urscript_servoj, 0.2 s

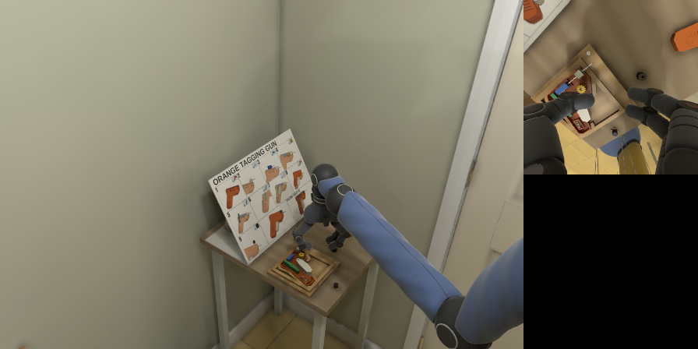R joints 10 10 39 88 5 -103 104, 587 -692 58, -1 0 -100, -86 -51 0, 48, tips 0 -36 159, 15 34 161, -15 34 161. Torso joints 931. Base. Camera 372 378 1056, 30 -78 -56, -94 -35 -1
servoj([0.1768, 0.1750, 0.6759, 1.5418, 0.0957, -1.7920, 1.8209])
rq_move(175)
set_thumb([0.000, -0.036, 0.159])
set_index([0.015, 0.034, 0.161])
set_middle([-0.015, 0.034, 0.161])
set_torso([0.931])
set_base([0.000, 0.000, 0.0000])

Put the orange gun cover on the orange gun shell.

servoj([0.1757, 0.2187, 0.7024, 1.4975, 0.2220, -1.7727, 1.9686])
rq_move(174)
set_index([0.015, 0.035, 0.161])
set_middle([-0.015, 0.035, 0.161])
set_base([0.000, 0.000, 0.0003])
